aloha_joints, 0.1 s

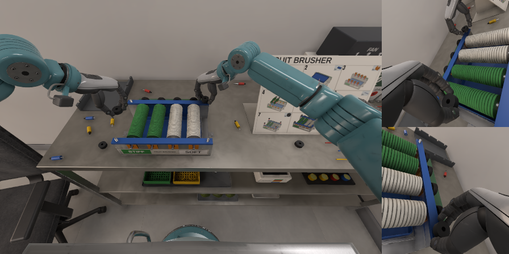R joints 78 23 -67 77 69 -63 2, 599 -57 967, -2 1 -100, 68 73 -1, 31, tips 14 23 124, 24 68 125, 6 69 125. L joints 75 65 -61 120 75 -68 20, 475 234 1031, 0 0 -100, -83 56 0, 21, tips 15 -28 124, 24 -65 125, 6 -64 125. Torso joints 309. Base. Head 0 52. Camera 143 0 1358, 62 0 -78, 0 -100 0
[1.316, 1.134, -1.057, 2.098, 1.311, -1.181, 0.340, 0.22, 0.015, -0.028, 0.124, 0.024, -0.065, 0.125, 0.006, -0.064, 0.125, 1.357, 0.405, -1.168, 1.346, 1.208, -1.107, 0.031, 0.32, 0.014, 0.023, 0.124, 0.024, 0.068, 0.125, 0.006, 0.069, 0.125, 0.309, 0.000, 0.000, 0.000, -0.002, 0.901]

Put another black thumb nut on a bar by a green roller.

[1.317, 1.134, -1.057, 2.098, 1.311, -1.181, 0.341, 0.06, 0.017, -0.046, 0.119, 0.022, -0.055, 0.122, 0.006, -0.056, 0.123, 1.357, 0.405, -1.168, 1.346, 1.208, -1.106, 0.031, 0.39, 0.015, 0.021, 0.124, 0.024, 0.071, 0.125, 0.006, 0.073, 0.125, 0.309, 0.000, 0.000, 0.000, -0.002, 0.901]
